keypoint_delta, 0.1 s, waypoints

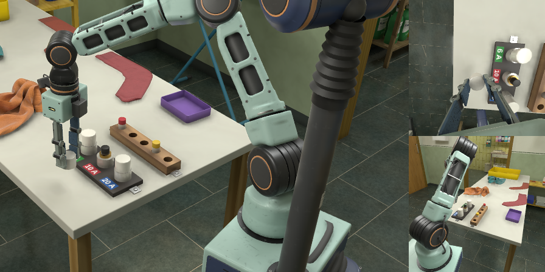R -268 809 1152, -1 100 0, 44 0 90, 38. Base. Camera 897, 4 53 84, 100 -8 0

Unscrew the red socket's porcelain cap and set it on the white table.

R501545500502500509494500491 B500500500
